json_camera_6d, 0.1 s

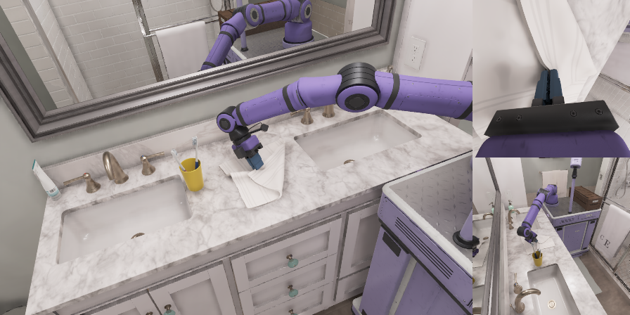R 75 26 1110, 51 83 22, 57 -13 -81, 3. Camera 1669, -12 -77 -63
{"arm": {"position": [0.075, 0.026, 1.110], "rotation": [0.646, -0.542, 0.538, 0.568, -0.130, -0.812], "gripper": 0.003}}

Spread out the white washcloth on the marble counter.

{"arm": {"position": [0.079, 0.022, 1.106], "rotation": [0.626, -0.545, 0.558, 0.615, -0.094, -0.783], "gripper": 0.000}}
